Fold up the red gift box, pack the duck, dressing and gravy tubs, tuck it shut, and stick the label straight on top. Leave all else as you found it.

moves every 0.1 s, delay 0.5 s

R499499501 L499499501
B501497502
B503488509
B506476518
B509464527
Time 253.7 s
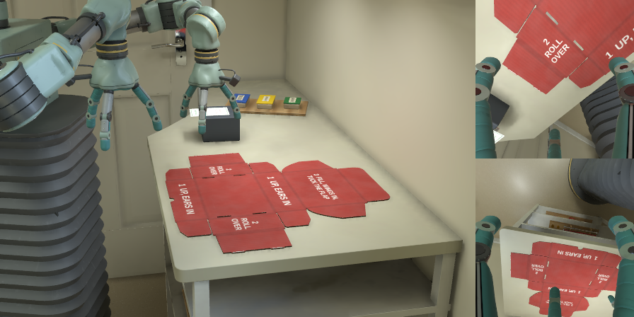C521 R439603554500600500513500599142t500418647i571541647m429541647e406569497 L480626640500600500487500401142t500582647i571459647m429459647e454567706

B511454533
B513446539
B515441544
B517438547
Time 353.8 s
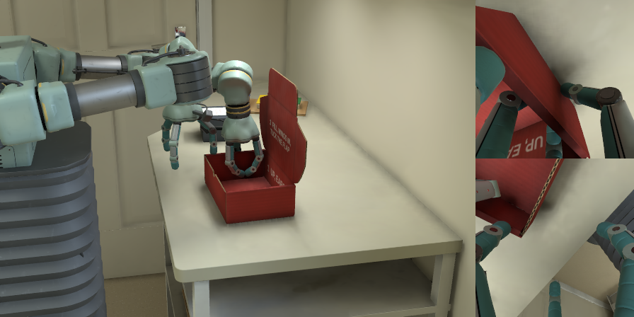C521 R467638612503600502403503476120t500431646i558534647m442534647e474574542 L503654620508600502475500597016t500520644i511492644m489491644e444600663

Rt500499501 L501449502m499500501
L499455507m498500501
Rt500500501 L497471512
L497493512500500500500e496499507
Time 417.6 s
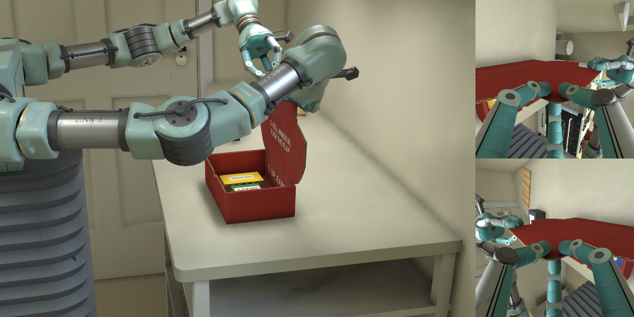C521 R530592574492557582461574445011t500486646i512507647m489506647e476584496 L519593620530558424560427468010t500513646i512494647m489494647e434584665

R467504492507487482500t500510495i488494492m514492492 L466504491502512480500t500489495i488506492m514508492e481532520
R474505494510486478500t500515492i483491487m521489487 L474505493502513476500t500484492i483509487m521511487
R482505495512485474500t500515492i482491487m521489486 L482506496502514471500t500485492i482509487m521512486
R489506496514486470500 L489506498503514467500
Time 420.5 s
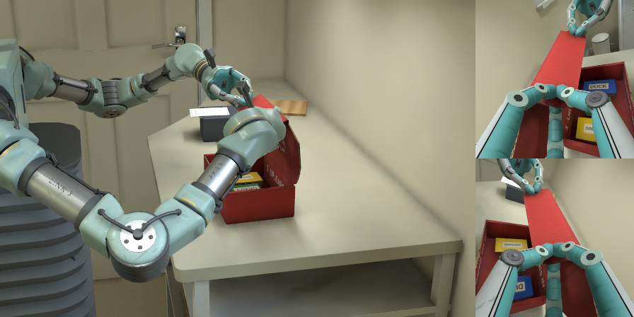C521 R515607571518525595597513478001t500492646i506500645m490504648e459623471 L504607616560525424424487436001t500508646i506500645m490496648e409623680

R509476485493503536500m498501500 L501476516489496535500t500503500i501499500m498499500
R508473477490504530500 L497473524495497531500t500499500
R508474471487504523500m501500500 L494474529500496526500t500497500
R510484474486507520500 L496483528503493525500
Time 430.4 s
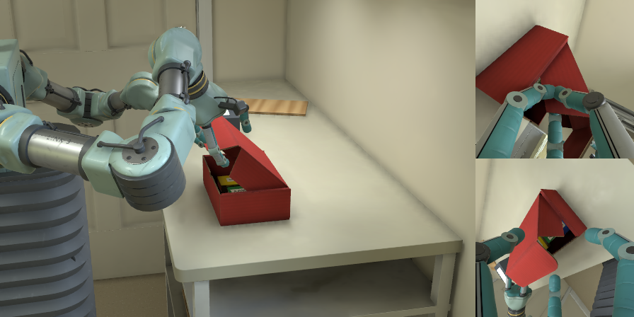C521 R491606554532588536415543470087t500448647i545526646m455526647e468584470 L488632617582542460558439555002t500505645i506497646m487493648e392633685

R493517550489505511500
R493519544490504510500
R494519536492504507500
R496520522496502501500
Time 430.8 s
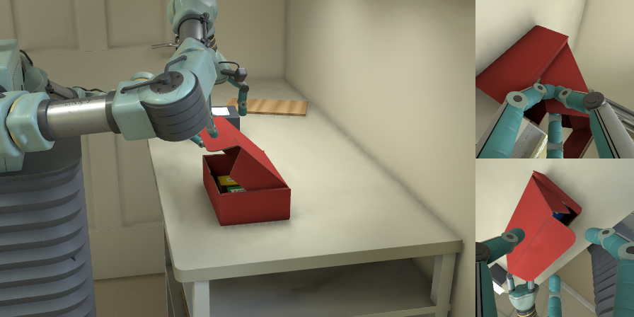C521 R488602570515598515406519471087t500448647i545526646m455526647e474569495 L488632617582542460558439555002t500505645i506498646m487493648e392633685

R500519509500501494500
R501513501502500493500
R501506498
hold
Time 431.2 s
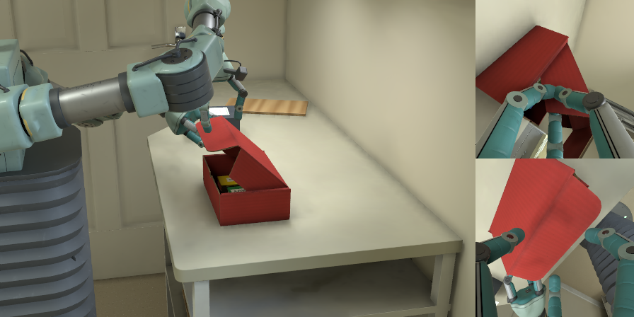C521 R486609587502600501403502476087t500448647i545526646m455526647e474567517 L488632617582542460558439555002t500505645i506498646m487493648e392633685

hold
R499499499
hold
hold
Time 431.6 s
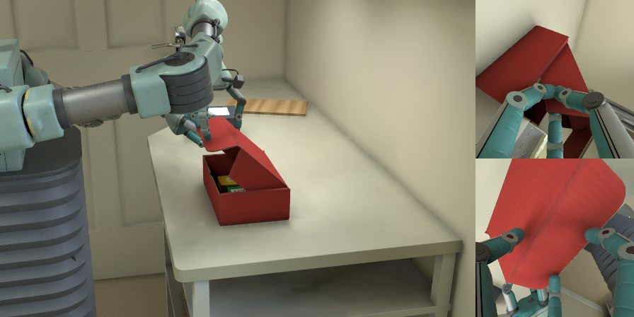C521 R486614588508600502403508476087t500448647i545526646m455526647e474571519 L488632617582542460558439555002t500505645i506498646m487493648e392633685

R500499498
R501499497
hold
R500499497
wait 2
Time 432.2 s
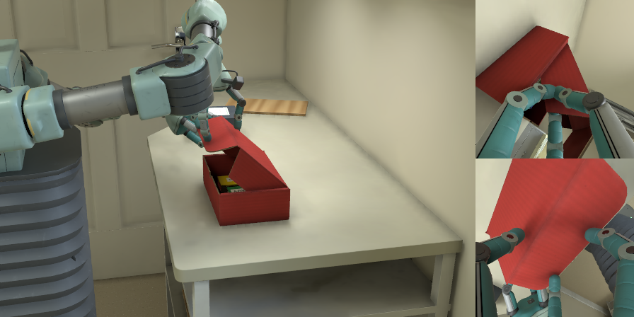C521 R486614589508600502403508476087t500448647i545526646m455526647e474571519 L488632617582542460558439555002t500505645i506498646m487493648e392633685

hold
Ri500500501 Lt500488493i484508489m520511487
Lt500501498i496501496m509504493
L500499499t500519501i513491500m493495498
Lt500524501i521486501m485491499
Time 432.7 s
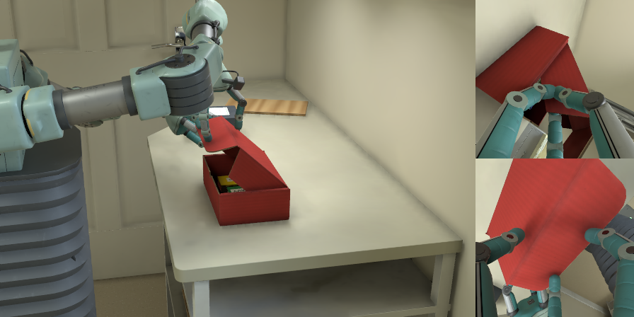C521 R486614588508600502403508476087t500448647i544526646m455526647e475571519 L488632617582542460558439555002t500505645i506498646m487493648e392633685

Lt500523502i523485502m483490500
R499499499 Li514491501
Lt500505500i505497500m495497500
Ri500500499 Lm499500500
L498499499
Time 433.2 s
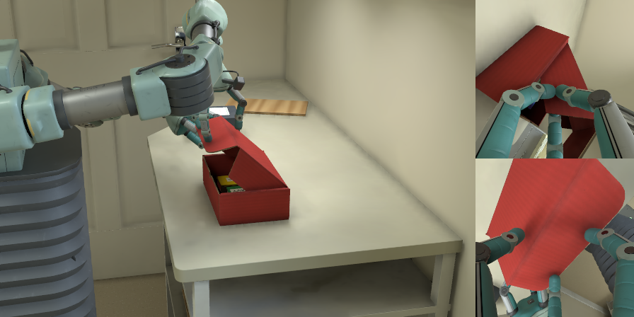C521 R487614588508600502403508476087t500448647i544526647m455526647e475571519 L488633617581542460558440555022t500520646i515492645m483490646e392633685

L497498499501501499500
L493497499503502499500
L487496499504503498500
L482497499507504497500
L478499501510507495500
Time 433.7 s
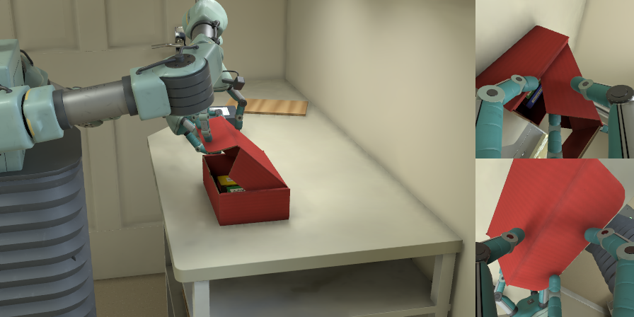C521 R487614588508600502403508476087t500448647i545526647m455526647e475571519 L488632617581542460558440555050t500532647i528484646m471483647e391633685

L479500504514510493500
L485500509518512491500
L491499513520513489500
Ri500500501 L495497516522513488500
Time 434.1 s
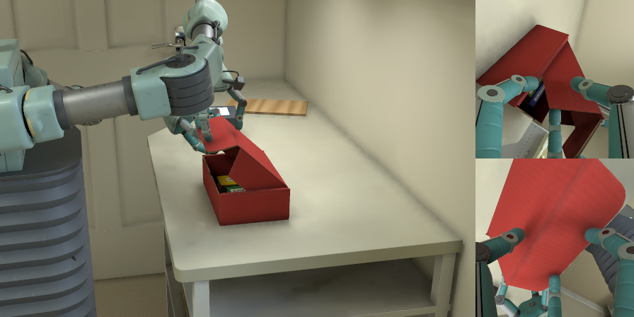C521 R487614588508600502403508476087t500448647i545526646m455526647e475571519 L484632617581542459558436550050t500532647i528484646m471484647e389631687

L498496517520513493500
L502491519516511504500
L507487522512509516500
L509484524511508524500
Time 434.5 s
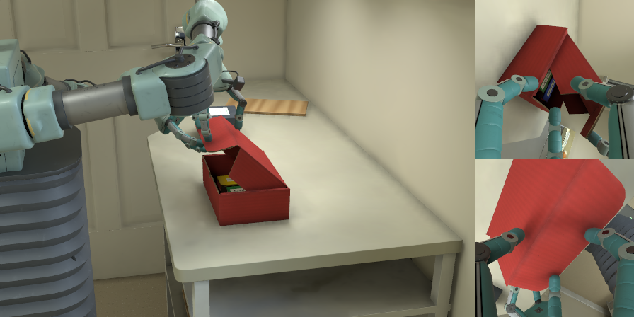C521 R486614588508600502403508476087t500448647i545526646m455526647e475571519 L479632620580542457556422529050t500532647i528484646m471484647e383626692

L511485519510509527500
L514491507510509528500
L518498496510509528500
L522503487511509528500
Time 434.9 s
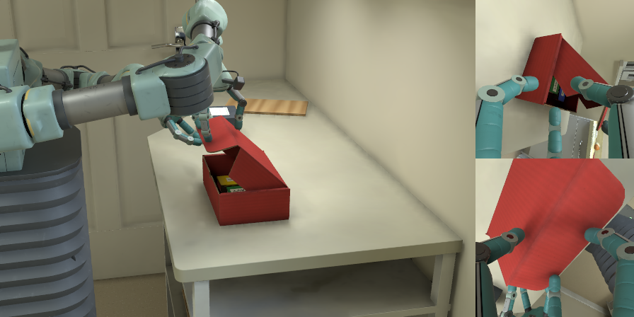C521 R486614588508600502403508476087t500448647i545526647m455526647e475571519 L479631627573552456559419504050t500532646i528484646m471484647e383614697

Ri501500499 L524506484511509528500
L525508483511509528500
L525511484510507525500
L524515487507505516500
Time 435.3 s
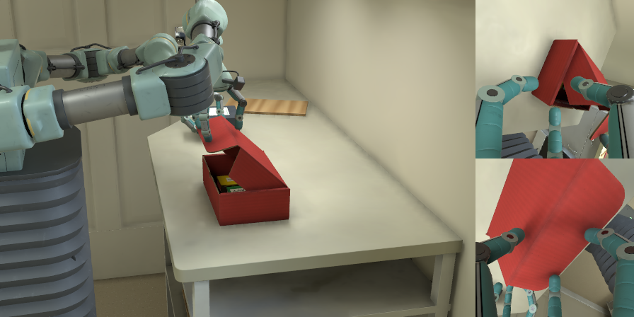C521 R487614588508600502403508476087t500448647i545526647m455526647e475571519 L484629632547577457582443488050t500532646i528484646m471484647e399601694

L520519489504502508500
L512520492
L505517493
L500510496
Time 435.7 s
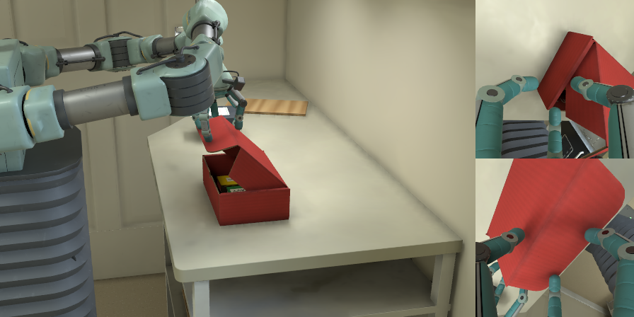C521 R487614588508600502403508476087t500448647i545526646m455526647e475571519 L493633626511593466594479472050t500532646i528484646m471484647e422590680

Ri500500501
L499504497
Ri499500501
hold
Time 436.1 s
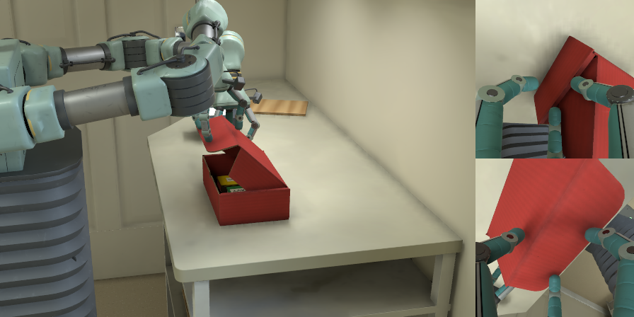C521 R487614588508600502403508476088t500448647i545526646m455526647e475571519 L497639624506594468594484470049t500532646i528484646m472484647e429591672

Lm500500501
hold
R498503497502502494500
R496508496503505485500
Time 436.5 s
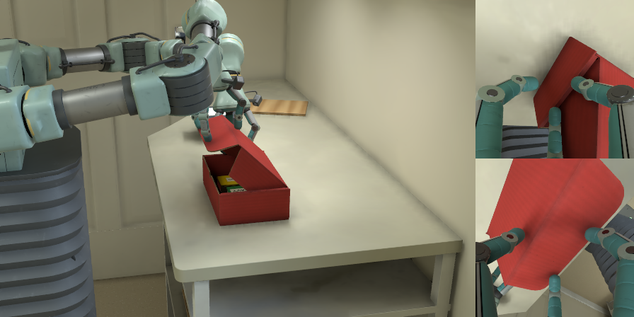C521 R486614588508600502403508476087t500448647i545526647m455526647e475571519 L497639624507594467594483471049t500533646i528484646m472484646e429591672

R496513495505505479500i499500499
R498515497505503477500i500500499
R501517498505501480500
R503518499504500484500i501500500e501505495 Lt500501501
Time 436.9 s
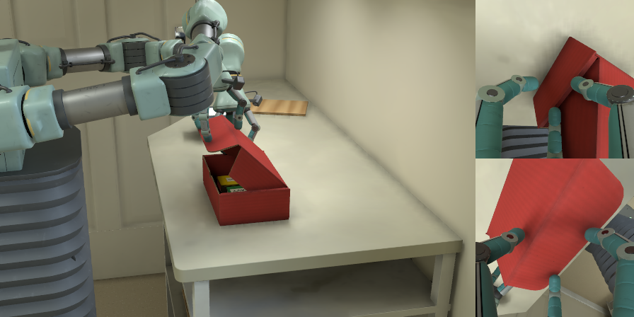C521 R486614588509600502403510476087t500448647i545526647m455526647e475571518 L497639624507594467594483471049t500532646i528484646m472484646e429591672

R504519500503500489500e500500497
R506519500e500498498
R507518500e500500500 Lm499500502
R508516500e500503502
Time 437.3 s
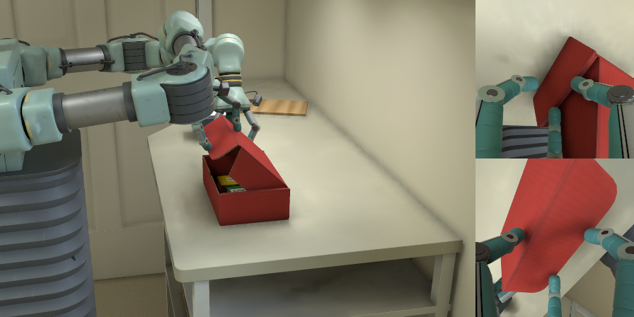C521 R487620587537593507409538482087t500448647i544526646m455526646e475574515 L497639624507594467594483471049t500532646i528484646m472484646e429591672

R506512500500500501500t500500499
hold
R502502499
Rt500501500 Lt500501500m498500501
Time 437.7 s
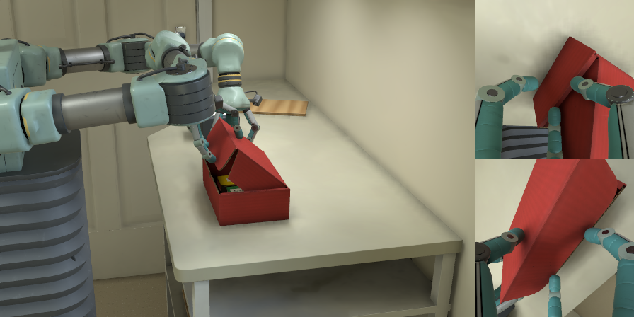C521 R488625588544590509412545483087t500448647i545526646m455526646e475574514 L497639624507594467594483471049t500532647i528484646m472484646e429591672

Rm500499501
Ri500500501
R503503499498500507500
R507508499496500518500i499499501m501498500 L500504497
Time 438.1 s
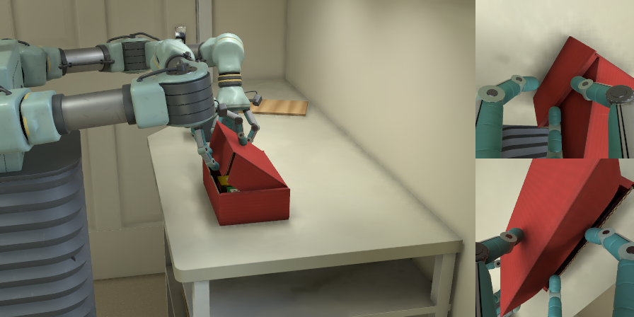C521 R490629588543590509412544483088t500448646i545526646m455526646e476575514 L497639624506594467594483471049t500532647i528484646m472484647e429591672

R507511500496500519500t500502501 Lm498499501
R504512500498500512500t500505500i497497499m503497499
R498512499500500501500t500510500i493494499m507494499
R495513498501500496500 Lm497499501
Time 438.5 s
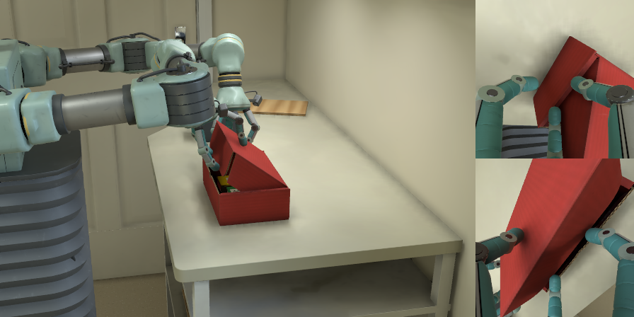C521 R490629588539592508410540482089t500447646i545527647m455527647e476575514 L497639624506594467594483470049t500533647i528484646m472484647e429591672

R493510497501500498500
R492506497499500504500
R493504497498500511500 Lt500502500
R493504497496499516500t500507500i499497500
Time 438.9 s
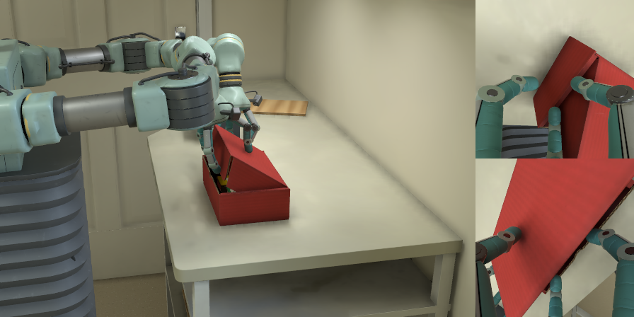C521 R491633588529596505406530482085t500447646i542526647m458527646e476577515 L497639624506594467594483470049t500532647i528484646m472484646e429591672

R495504498496499520500t500506500i501499500m499498500
R497505498496500521500t500505500i503499500m498499500
R499505499496500521500 Lm497500502
R500505499497500519500t500505500i502499500m498499500 Lt500501500i499501500m500501501
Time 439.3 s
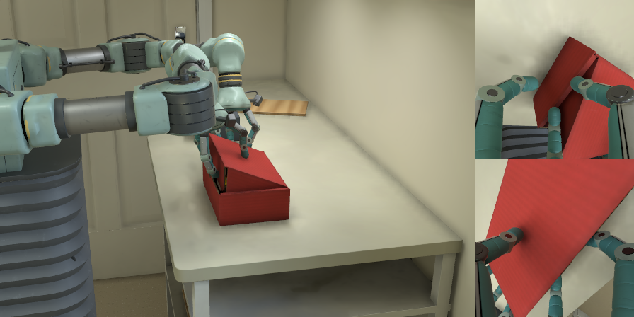C521 R489635588525597505405526482082t500446646i539525646m461525646e476579514 L497639624506594467594483470049t500532646i528484646m472483646e429591672

R500504499497500516500t500506500 Lt500496499i495503499m505503499
R499503499498500512500t500504500i501500500m499499500 Lt500494499i493504498m507504498
Rt500501500i503501500m497501500
Li497502499m504503499
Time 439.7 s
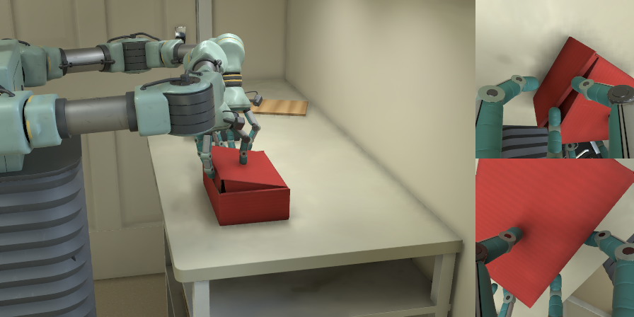C521 R488636588506600501402506481084t500446646i541525647m459525646e476580517 L497639624506594467594483470050t500533646i528484646m472483646e429591672

Lt500499500i501500500m500500501
Rt500501501m499501500 Lt500504502i506496502m494497502
Lt500505502m493496502
Rt500502501 Lt500505502m492496502
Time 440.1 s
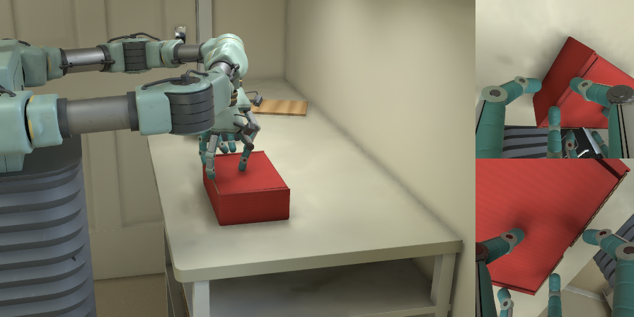C521 R489637588491600498402491481085t500448646i543525647m457525646e475581520 L498639623507594468594483470038t500529645i522487645m478487645e430591671

Lt500505502m493496502
Rt500502500i499500500m501500500 Lt500503501i500500501m495497502
R499496498t500509500i492496500m508495500 L499499500t500497500i496502500m502501501
R499487496t500512500i489494500m510494500 L498491504t500496500
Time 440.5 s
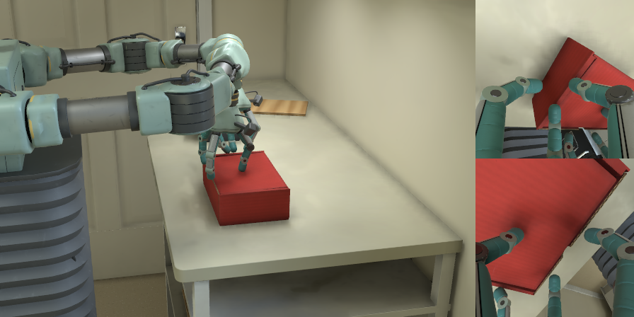C521 R488637588491600498402491481088t500447647i544525647m456526646e475581520 L497639624507594468594482470044t500530646i527484646m475486645e429591672

R502473488t500512500i490494500m510494500 L494477512t500495500i495503500m503501501
R506459477500500498500t500512500i491494500m510495500 L490461523t500495500i496503500m504502500
R512458463501500495500t500508498i490494498m510494498 L482456533t500495499i493504498m507504498
R517466451502500492500t500504500i497498500m503498500 L476461542t500485494i481511491m520511491
R523477443502500490500t500507498i493496498m507496498 L474471542t500497499i495503498m505503498
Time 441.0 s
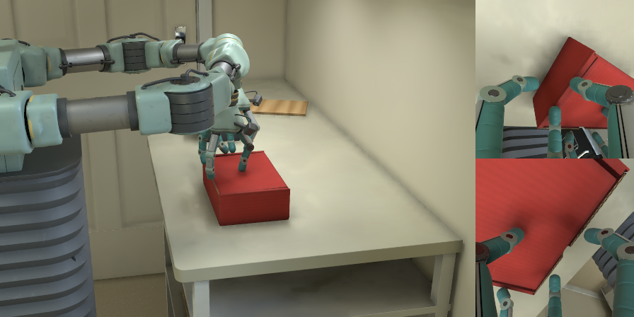C521 R488636587491600498402490481074t500454647i539522647m461522647e475580520 L497639624507594468594483470042t500529646i525485647m475486646e429591672

R526483440502500489500t500514497i485491495m515491495 L477479538t500493497i491506496m509505496
R527485440502500489500t500503499i496498499m504498499 L484486526t500508504i510494505m490495505
R526485440502500489500t500495502i505503502m495503502 L491492513i509495504
R523485445502500490500 L496497503
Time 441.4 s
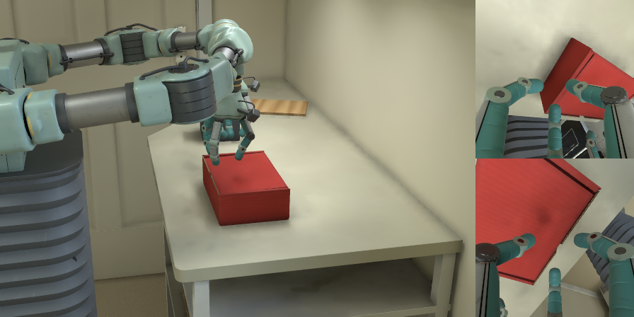C521 R492623577495600499402495481051t500466646i528516646m472516646e475571509 L493626635507594468594483471024t500521645i516490644m483490644e423582678

R519487453502500491500
R513491468501500494500
R506495483
Ri501501500
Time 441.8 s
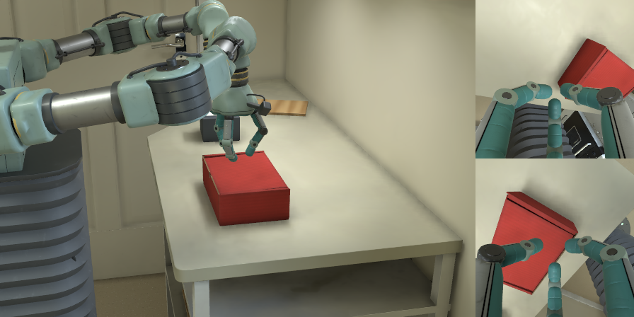C521 R502618556509600502402509481038t500471645i523513645m477513644e472567489 L486620646507594468594483471025t500522646i517490645m483490645e416579685

hold
hold
hold
hold
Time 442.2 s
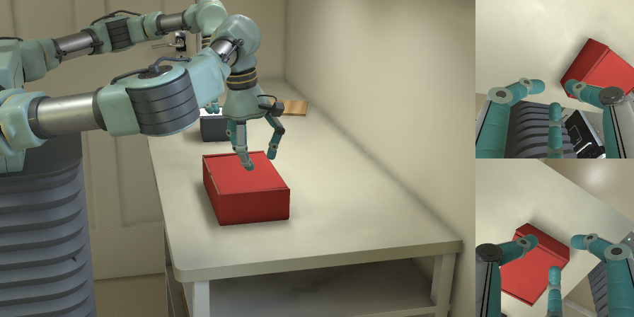C521 R508614543517599504403517481050t500467647i529516646m472516646e469566477 L486620645507595468594483470032t500524647i520488646m479489647e416579685

hold
R498499501 L499498499
hold
hold
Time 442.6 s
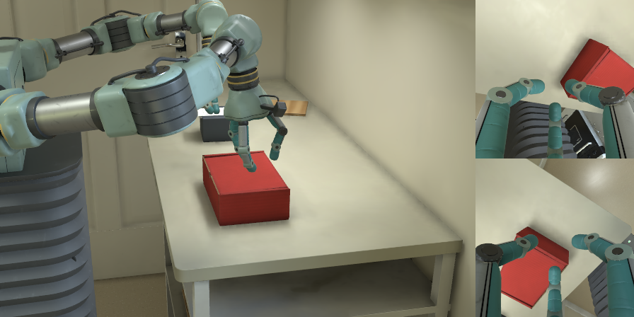C521 R508614543517598503403517481051t500467647i529517647m471517646e469566477 L486620646507594468594483470032t500524647i521488646m479488647e416579685

hold
hold
B498502506
B492506521
B486511537
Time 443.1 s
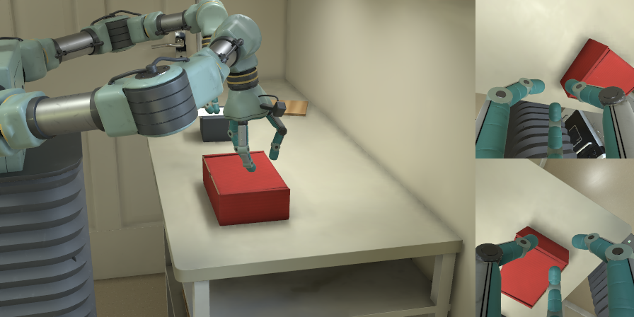C521 R508614543517598503403517481051t500467647i529517647m471517646e469566478 L486620646507594468594483470032t500524647i521488646m479488647e416579685

R495496503 B484513544
B486511537
B492506520
hold
hold
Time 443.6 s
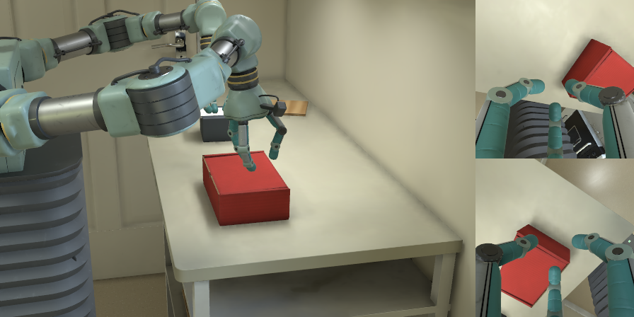C521 R507615549516599504404517478051t500467647i529517647m471517646e470566485 L482620650507595469595484474032t500524647i521488646m479489647e406579689

hold
hold
hold
hold
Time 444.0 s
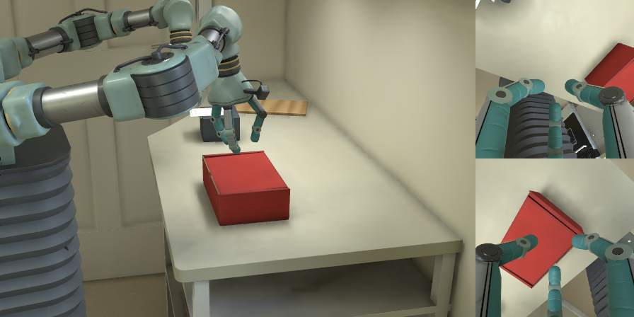C521 R499613566517598505407518469051t500467647i529517647m471517646e470566495 L465620665511594469597483483032t500524647i521488646m479489647e392579693

hold
hold
L501499498
hold
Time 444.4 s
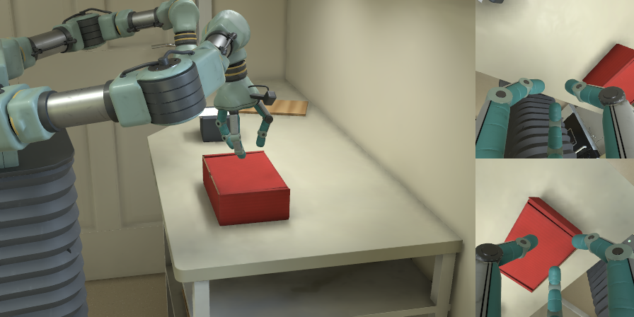C521 R502615564516599505406517470051t500467647i529517647m471517646e470566494 L468620662510595469597484482032t500524647i521488646m479489647e393579693

hold
R499498497 L496499502496502494500
R500498495500501500500 L493500505491505488500
R501499492 L491502509486508481500
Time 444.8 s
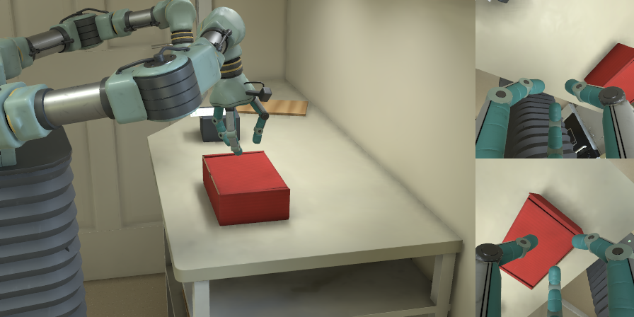C521 R501614564516598505406517470051t500467647i529517647m471517646e470566494 L467620663511594469597483482032t500524647i521488646m479489647e393579693

R501499491500502500500 L489503511483510476500
R502499489 L489503513481510473500
R503498488500502500500 L489504514481508471500
R503498488500502500500 L489505514483505469500
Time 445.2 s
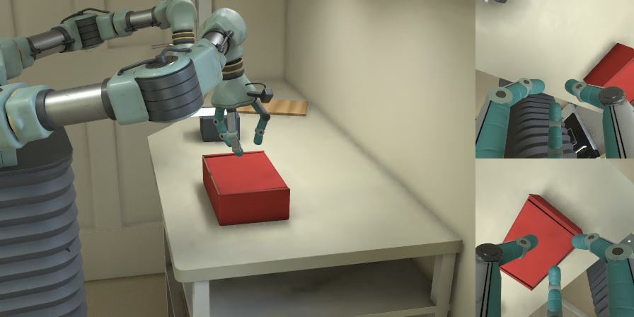C521 R501614564516599505406517470051t500467647i529517647m471517646e470566494 L467620663513593467596480481032t500524647i521488646m479489647e390581695

R503499488 L489506513485501468500
R502499489500502500500 L489506514486497467500
R502499488 L489506514488493467500
R502499488500502499500 L489507515490489468500
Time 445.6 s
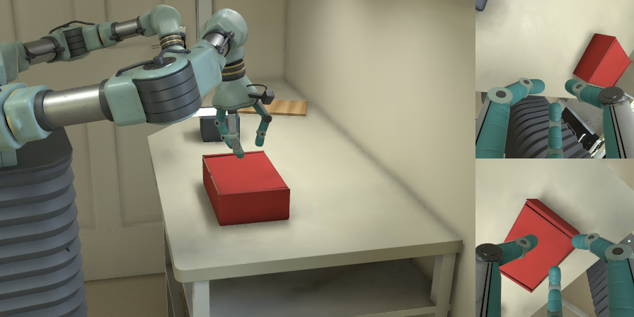C521 R502614560516599505406517472051t500467647i529517647m471517646e469566491 L464621667535575444581446479032t500524647i521488646m479489647e374594702

R503499488500502499500 L489508516492484470500
R503499488500502500500 L489508516495479473500
R503499488500502500500 L488509517497474476500
R503499488500502500500 L487509517498471481500
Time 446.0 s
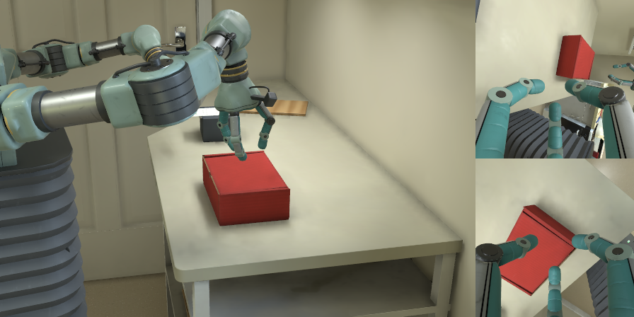C521 R503614557516599505405517474051t500467647i529517647m471517646e469566488 L462623672557549434558419489032t500524647i521488646m479489647e356607704

R503499488 L487510518499468485500
R503499488500502500500 L487509518499466491500
R503499488 L488507518498466496500
R503499489500502500500 L487505520499468503500
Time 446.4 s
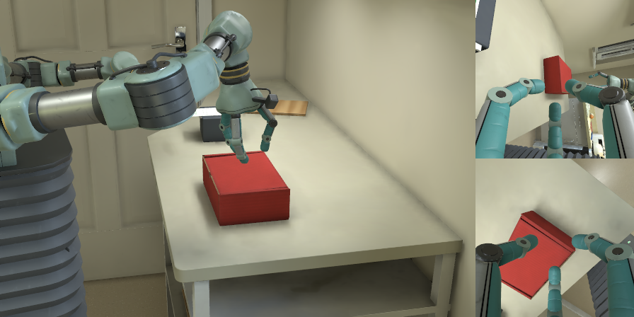C521 R505614553517599504404517476051t500467647i529517647m471517646e468566485 L458625679584515448522403506032t500524647i521488646m479489647e339617702

R503499489 L486506524500470511500
R502499489500502500500 L484508528504479518500
R502499490 L484509528508489523500
R501499491500502500500 L488510526509498523500
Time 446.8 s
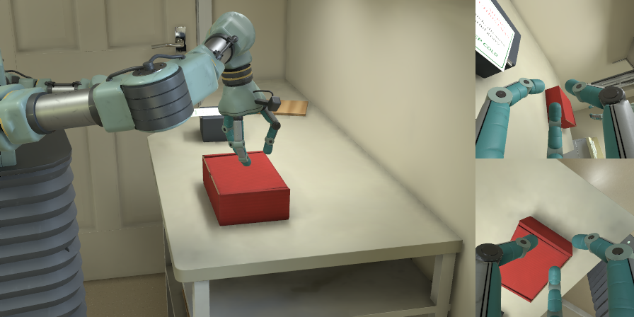C521 R506614549517598504404517478051t500467647i529517647m471517646e467567483 L455628686599503484505401513032t500524647i521488646m479489647e326621698

R501499492 L498513520507502519500
R501499493 L505516514504504514500
L506511507
L503504502
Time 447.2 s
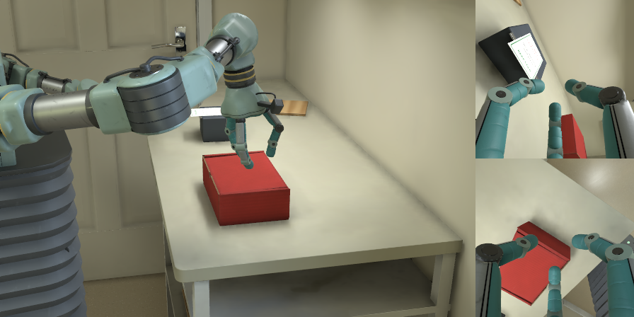C521 R507614545517598503404517480051t500467647i529517647m471517646e466567481 L450631696597520512518402512032t500524647i521488646m479488647e326603704

L500500499
L499499498501500500500
hold
hold
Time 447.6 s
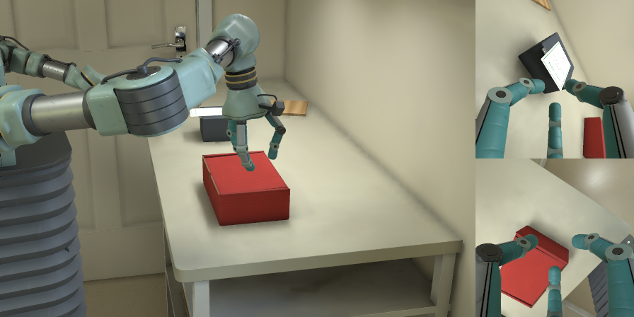C521 R508614543517598503403517481051t500467647i529517647m471517646e466567479 L450636702593536511536407505032t500524647i521488646m479488647e328598705

L511507500t500494500i496502500m505502500
L521515501
L529515501t500494500i496502500m505502500
L528508502t500494500i496502500m505503500
